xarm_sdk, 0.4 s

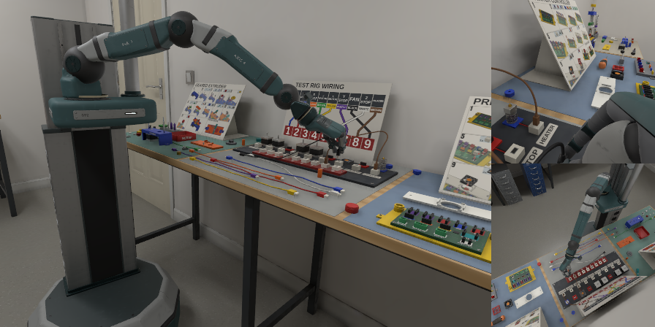R 577 618 90, -9 58 -81, 98 18 1, 0, tips 13 37 125, 16 57 126, 7 44 65. Base. Camera 1161 -153 297, -78 56 -27, 57 82 3
arm.set_servo_cartesian([577.4, 618.2, 89.8, 179.3, -35.7, 100.6])
arm.set_gripper_position(0)
arm.move_thumb(12.9, 36.6, 125.3)
arm.move_index(15.8, 57.0, 126.4)
arm.move_middle(6.5, 43.9, 65.2)
base.move(0.0, 0.0, 0.0)

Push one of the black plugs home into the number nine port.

arm.set_servo_cartesian([570.1, 622.9, 79.3, 180.0, -42.8, 96.1])
arm.move_thumb(15.4, 46.2, 122.8)
arm.move_index(17.0, 47.4, 123.4)
arm.move_middle(6.5, 43.8, 65.9)
base.move(-0.1, 0.0, 0.0)
